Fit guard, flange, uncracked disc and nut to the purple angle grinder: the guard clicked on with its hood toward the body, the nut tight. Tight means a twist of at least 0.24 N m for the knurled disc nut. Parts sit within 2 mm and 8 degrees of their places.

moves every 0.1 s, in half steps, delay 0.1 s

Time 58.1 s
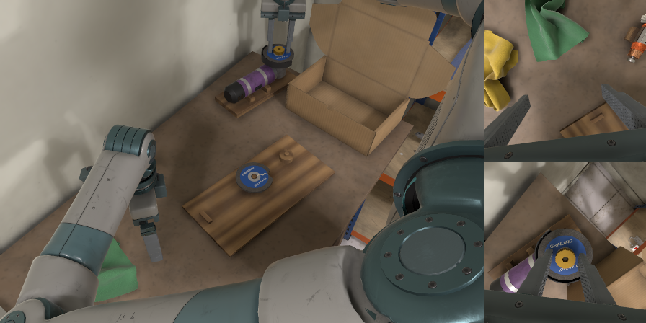C551 R535705532500600500600500497045e592614472 L458702365500600500475500597128e449627281

hold
hold
R501498498500500500460
R501496498500500500460
R501496496500500500466
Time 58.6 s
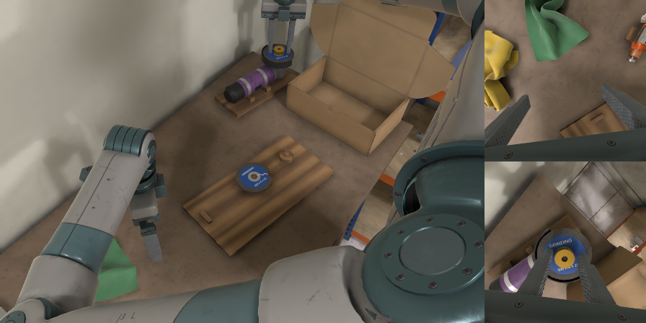C551 R535705532500600500600500497034e592614472 L458702365500600500475500597128e449627281

hold
R501496496500514500500
R501496496500540500500e487496500
R501496496500574500500
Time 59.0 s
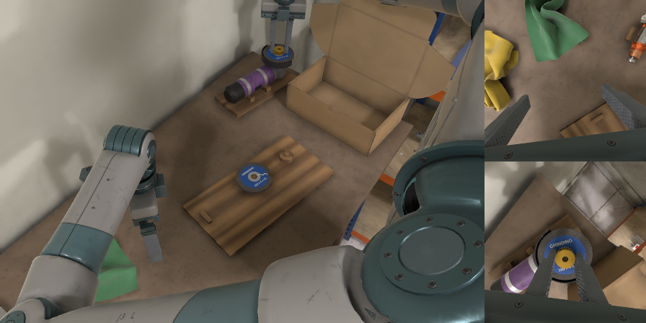C551 R535705532500600500600500494033e592614472 L458702365500600500475500597128e449627281

R501496496500606500500
R501496496500626500500
R501496496500638500500
R501496496500642500500
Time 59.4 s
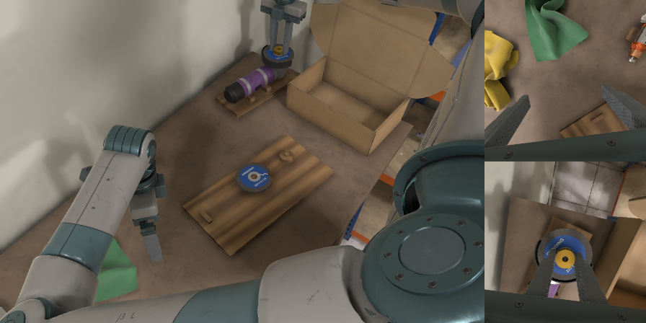C551 R535705532500600499580500440033e592614472 L458702365500600500475500597128e449627281

R501496496500644500500
R501496496501644498500
R501496496501644498500e484504496
R501496496501644498500
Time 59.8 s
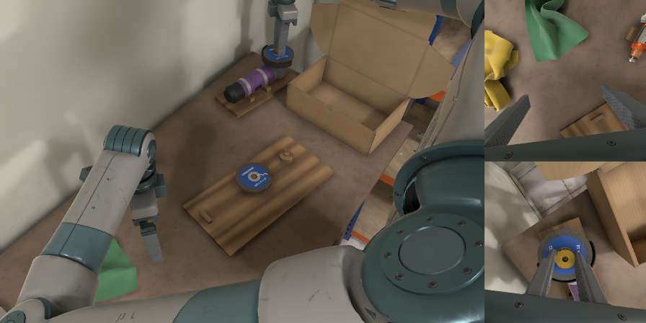C551 R535705532500600500511500401033e592616471 L458702365500600500475500597128e450627281

R501496496500644500500
R501496496500644500500
R501496496500644500500
R501496498500644500500
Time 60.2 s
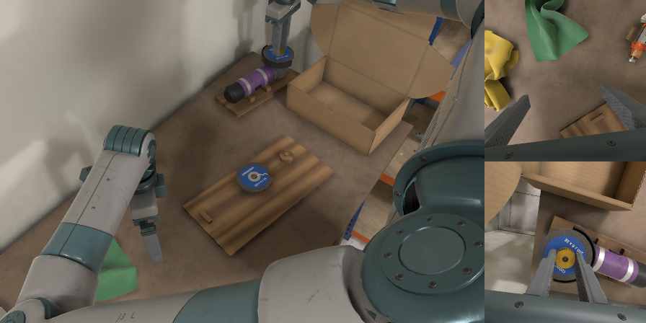C551 R535705532500600500435500424033e592617470 L458702365500600500475500597128e449627281

R501496498500644500500
R501498498500644500500
R501498498501644498500
R501498498500644500500e483504494
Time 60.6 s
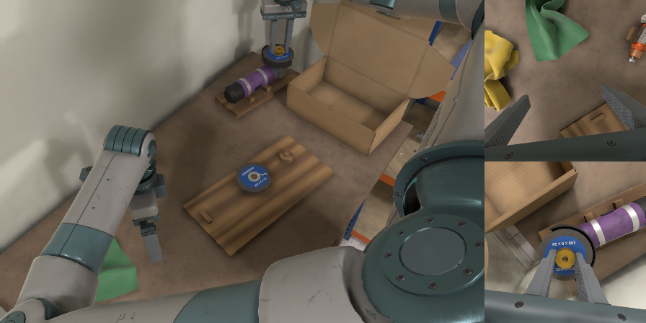C551 R535705532500600500400500494033e591620469 L458702365500600500475500597128e449627281

R503498499500644500500
R503498497500646500500
R503498497501646498500
R503498497501644498500
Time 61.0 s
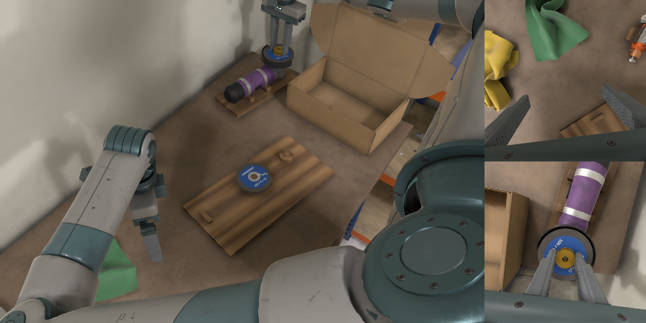C551 R535705532500600500428500569033e590621468 L458702365500600500475500597128e450627281

R501498496501644498500
R501498496500620500500
R501496496500576500500
R503496497500536500500
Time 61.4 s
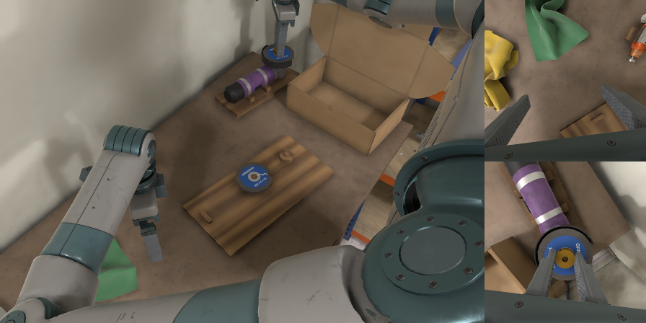C551 R535705532500600500495500600033e589623467 L458702365500600500475500597128e450627281

hold
hold
hold
R503496497500500500512
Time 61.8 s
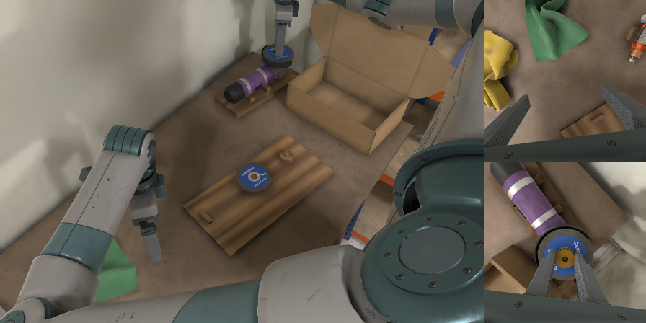C551 R535705532500600500504500600033e589624466 L458702365500600500475500597128e450627281

hold
hold
R499498496
R499498496500494500500
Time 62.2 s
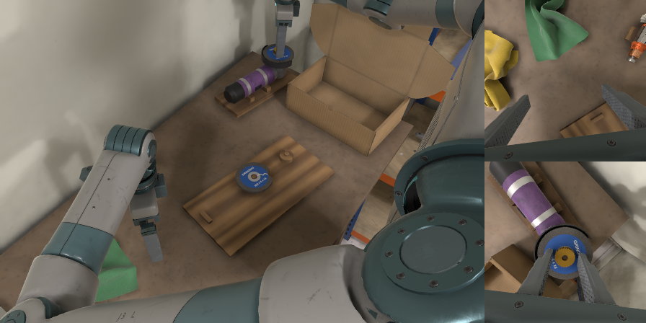C551 R536705532500600500504500600045e589624466 L458702365500600500475500597128e450627281

R499498496500472500500
R499496496500444500500
R501496496500410500500e497486509
R501494496500384500500
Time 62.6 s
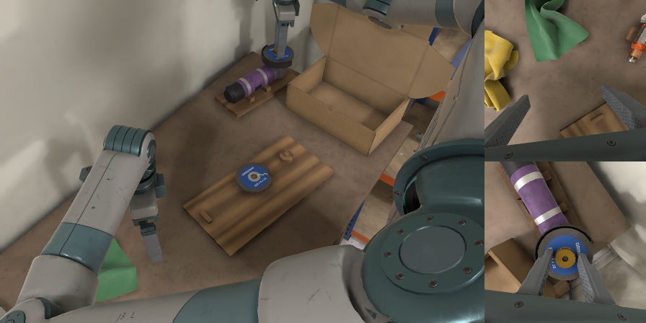C551 R535705532500600500486500599045e589624466 L458702365500600500475500597128e450627281

R501494496500366500500
R501494498500358500500
R501496496499356502500
R501498496499356502500
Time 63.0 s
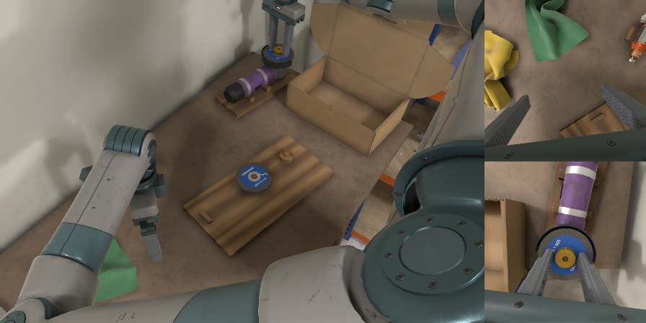C551 R535705532500600500423500563045e590622468 L458702365500600500475500597128e449627281

R501498496500356500500
R501496496500356500500
R501496496500356500500
R501496496500356500500e491482507
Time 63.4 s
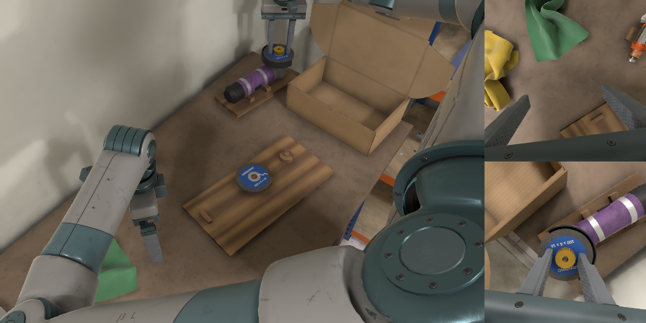C551 R535705532500600500401500487045e591620469 L458702365500600500475500597128e449627281

R501496496500356500500
R501496496500356500500
R501496496500356500500
R501496498500356500500
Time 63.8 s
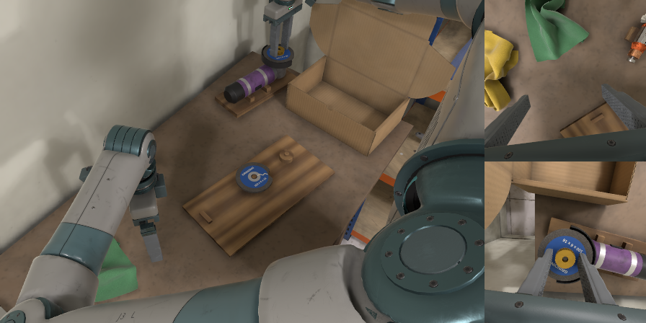C551 R535705532500600500442500419045e591617470 L458702365500600500475500597128e450627281

R501496498500356500500
R501496496500356500500
R502496494500356500500
R501496496499356502500
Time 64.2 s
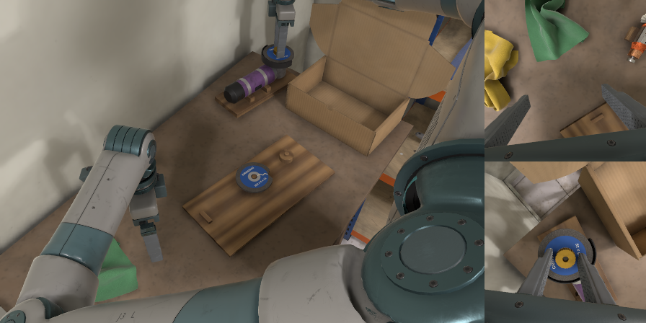C551 R535705532500600500519500402045e591616471 L458702365500600500475500597128e450627281

R501496496499356502500
R501496496499356502500
R501496496500356500500e490488505
R501496496502364501500
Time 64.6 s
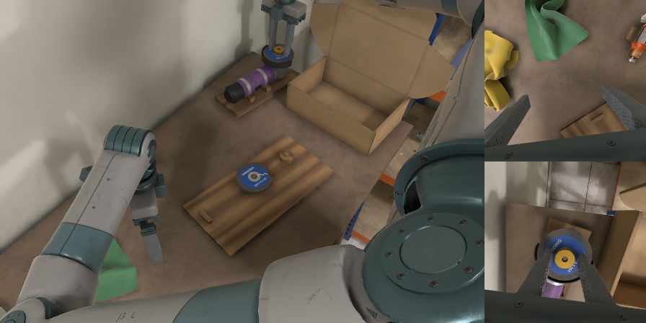C551 R535705532500600499585500447045e591615471 L458702365500600500475500597128e450627281

R501496498500402500500
R501496496500446500500
hold
hold
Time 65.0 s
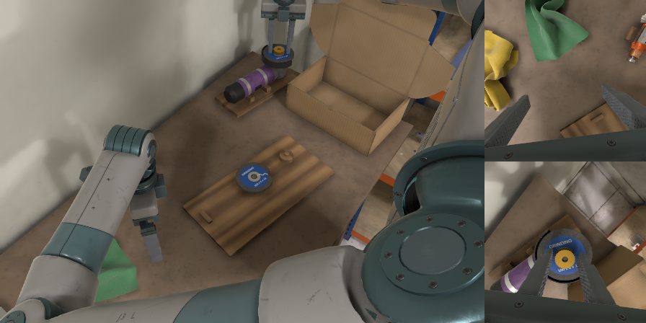C551 R535705532500600499600500497045e591613472 L458702365500600500475500597128e449627281

hold
hold
R501496496500500500460
R501496496500500500460
R501496496500500500467
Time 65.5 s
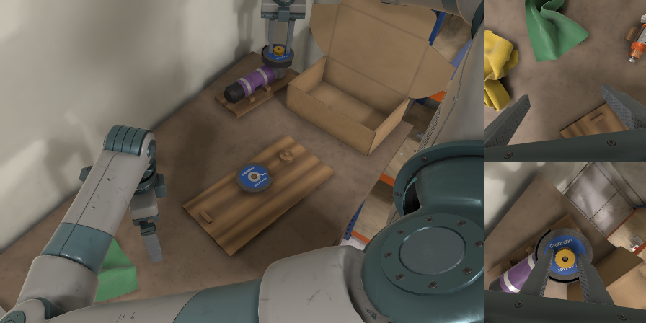C551 R535705532500600499600500498033e591613472 L458702365500600500475500597128e449627281

hold
R501496496500514500500
R501496496502538501500
R501496496502572501500
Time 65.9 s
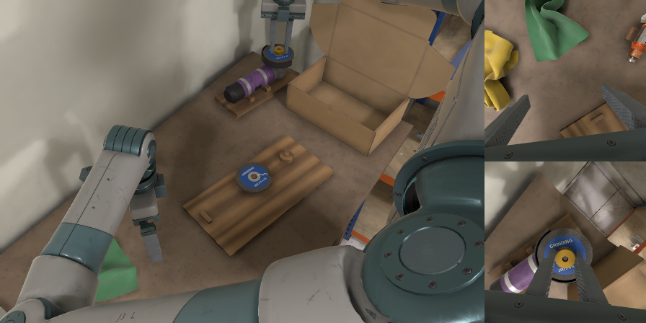C551 R535705532500600499600500494033e591614472 L458702365500600500475500597128e449627281

R501496496500606500500
R501496496500628500500
R501496496500638500500
R501496496500642500500
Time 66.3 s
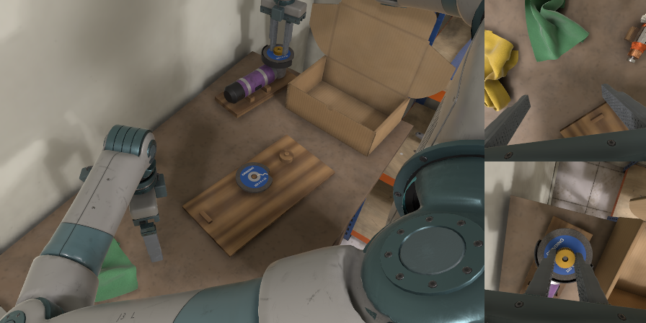C551 R535705532500600500580500440033e592615472 L458702365500600500475500597128e449627281

R501496496500644500500e489504496
R501496496500644500500
R501498496500644500500
R501498496501644498500
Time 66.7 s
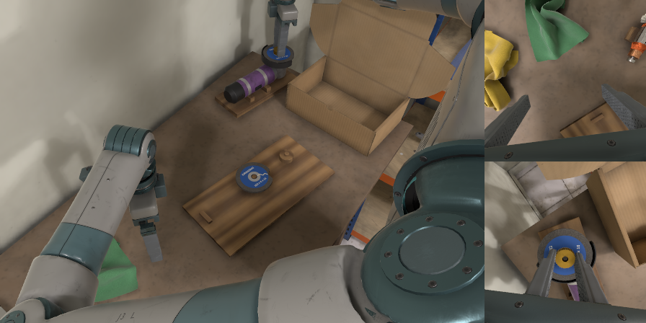C551 R535705532499600500512500401033e592616471 L458702365500600500475500597128e449627281

R501498496501644498500
R501498496501644498500
R501498496500644500500
R501498496500644500500
